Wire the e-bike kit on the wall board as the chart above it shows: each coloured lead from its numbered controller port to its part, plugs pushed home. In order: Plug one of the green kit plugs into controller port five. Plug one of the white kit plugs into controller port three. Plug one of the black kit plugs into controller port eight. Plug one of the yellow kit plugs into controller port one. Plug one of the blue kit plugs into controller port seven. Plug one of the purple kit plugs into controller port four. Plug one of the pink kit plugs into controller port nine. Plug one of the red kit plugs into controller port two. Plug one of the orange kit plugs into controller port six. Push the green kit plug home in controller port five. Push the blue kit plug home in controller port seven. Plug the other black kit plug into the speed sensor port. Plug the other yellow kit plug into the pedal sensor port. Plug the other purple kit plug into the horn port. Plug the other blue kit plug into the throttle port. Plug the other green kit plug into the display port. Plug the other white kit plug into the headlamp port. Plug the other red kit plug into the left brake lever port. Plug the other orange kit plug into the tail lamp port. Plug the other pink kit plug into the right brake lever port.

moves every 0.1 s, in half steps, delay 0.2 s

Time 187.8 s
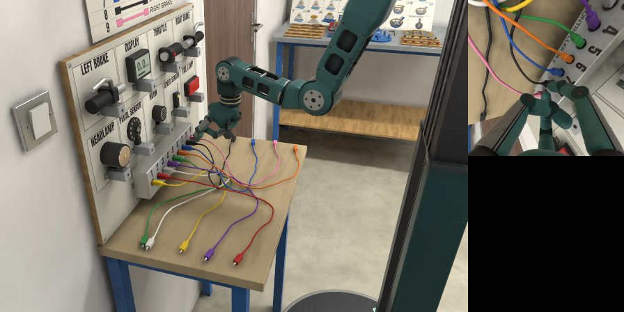C530 R476642537438576518427435522019t500528603i511506653m489506652e555591496

Rt500501502
Rt500501502
Ri505503500m496503500
Rt500499498
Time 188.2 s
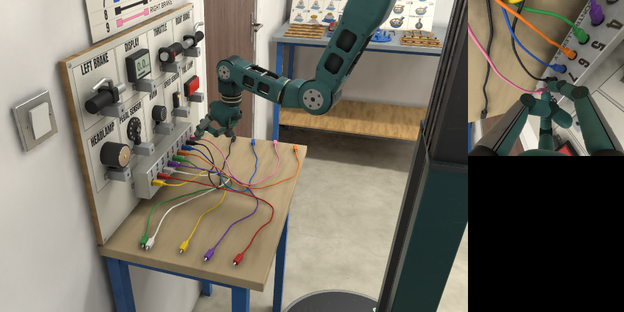C530 R477642538438576519427435522020t500529605i511506653m489506652e555591496

Ri504502500
hold
hold
hold
hold
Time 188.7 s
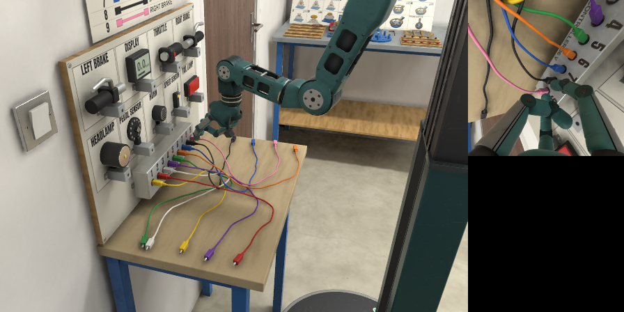C530 R477642538438576519427435522026t500528603i515509653m485509652e555591496

Rt500501501
Rt500501502
Rt500501502
Rt500501502
hold
Rt500500501
R497500499
R487500485
R475502470501500502500
R467508465
R468516468499500504500
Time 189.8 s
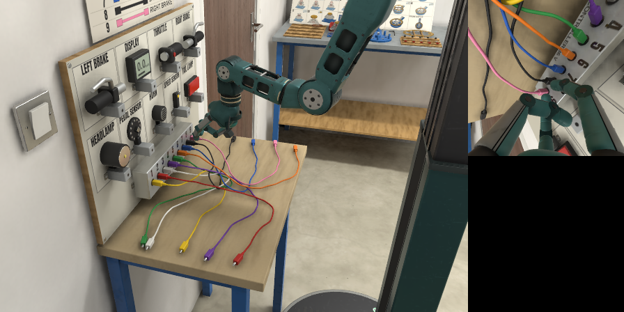C530 R475642536438576519427435522026t500530607i515509653m485509652e554591495

R475522483
R484524495
R491520503500500500500
R495516504
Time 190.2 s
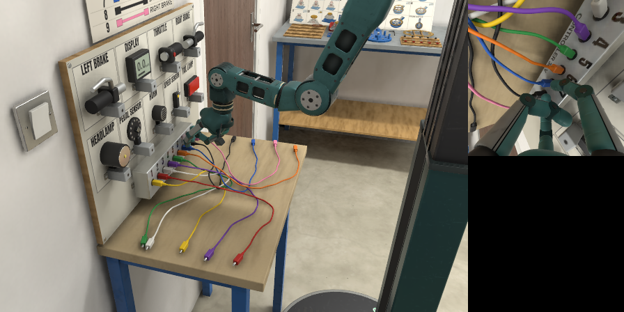C530 R469646531437575519428434522027t500530607i515509653m485509652e551590494

R498512501
R500508500
Rm499501501
Rm498501502
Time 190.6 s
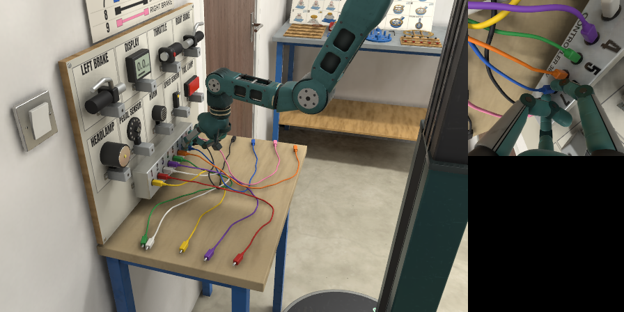C530 R468648532437575519428434522026t500530607i515509653m485509652e551590495

hold
Rm497502503
Ri501501500m496502502
Ri488493495m512493494
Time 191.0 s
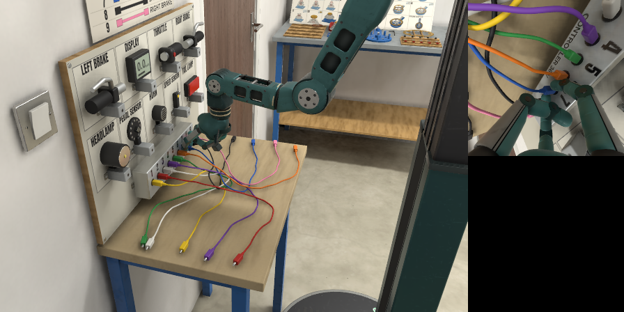C530 R468649532436575519428434521026t500530606i515509652m485508653e551590495

Ri486492492m514492492
hold
hold
Ri489494494m511494494
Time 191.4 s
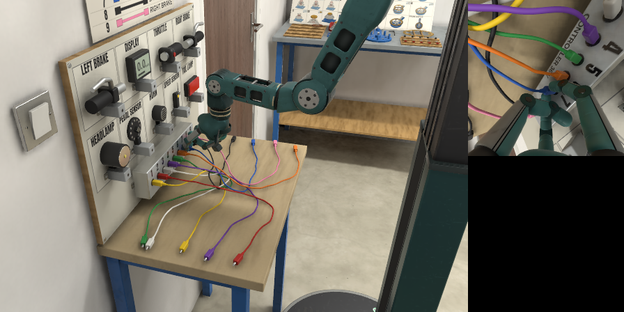C530 R468649532437575519428434521022t500530607i512507651m488507652e551590495

Ri489494494
Rt500499498i489494494
Rt500499497i489494494
Ri489494494
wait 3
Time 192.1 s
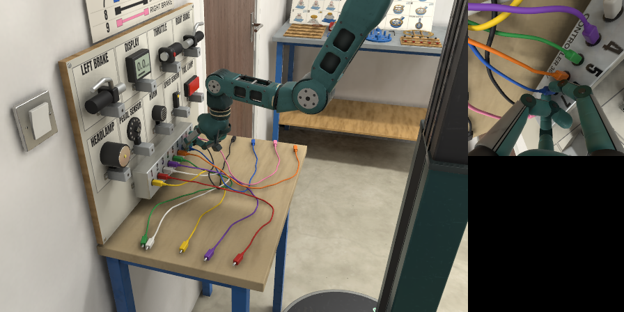C530 R468649532437575519428434522021t500529604i512507651m488507652e551590495

hold
R504500499
R508500497
hold
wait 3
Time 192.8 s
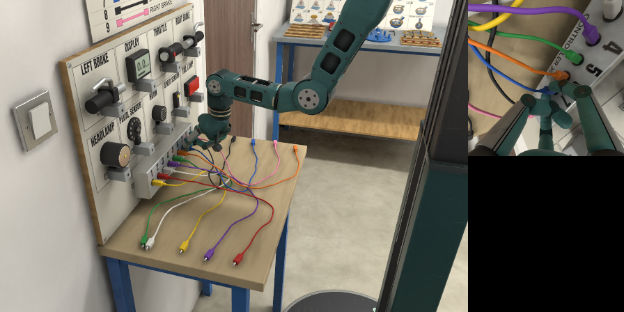C530 R468649532437575519428434522021t500529604i512507651m488507652e551590495

hold
R500500500
R494500502
R486500503
R480500504
R475500506
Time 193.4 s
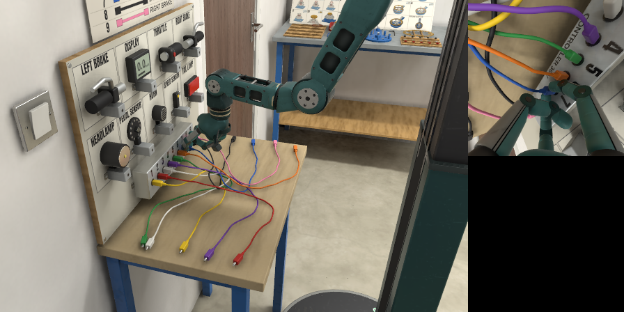C530 R468649532437575519428434522021t500529604i512507651m488507652e550589495

R472500510t500501502
R472500510t500500499
hold
R483500506
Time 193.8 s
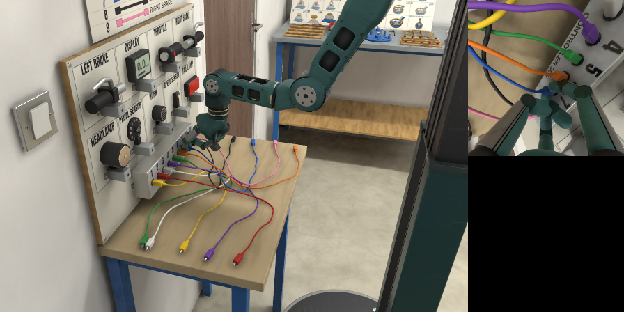C530 R467649532438576519427435522021t500529605i512507650m488507651e548588496

R492498503
R492500503t500500501
hold
hold
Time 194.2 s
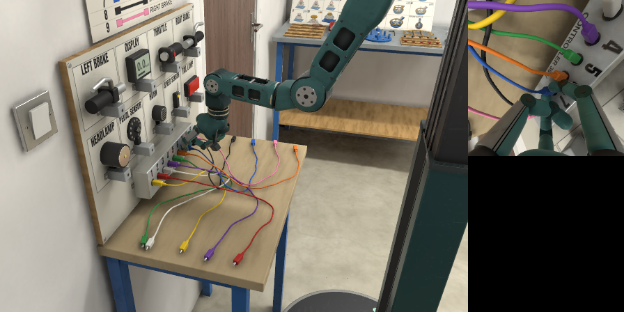C530 R467649532437575519428434522021t500529603i512507650m488507651e549589495

Rt500501502i505503499m494503500
Ri506504499m494504499
Ri506504499m494504499
Rt500499498i507504498m493504499
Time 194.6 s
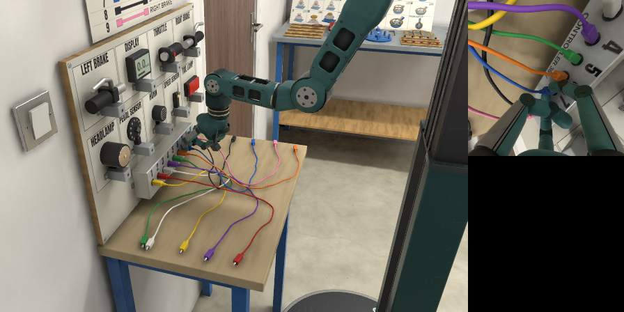C530 R467649532437575519428434522023t500529605i513508650m487508651e549589495

R500500500i508505500m491505501
Ri510506502m491505504
Ri507504504m496503503
Ri501501503m502499502
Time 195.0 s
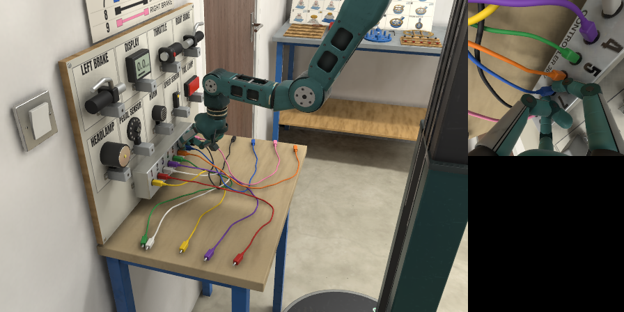C530 R466649532437575519428434522031t500529603i519511647m482511649e549589496

Rt500500501i496497502m506497501
Rt500501501i494496501m506496501
Rt500501502i494496501m507496501
Rt500501502i495497501m503498501
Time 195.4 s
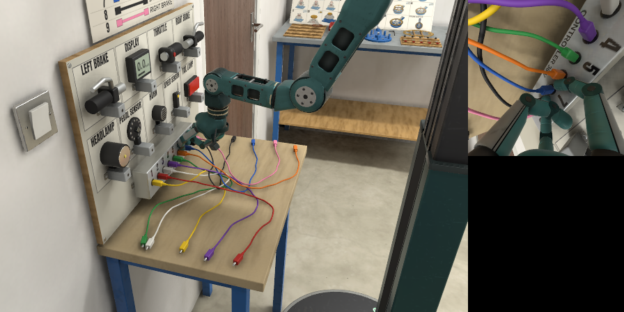C530 R466649532437575519428434522027t500529604i517510650m485509651e549589496

R502496499i499499501m499500500
R515480495t500500501i503502500m495503499
R528464497500504500500i506504499m494504499
R542454507500516500500m494504499
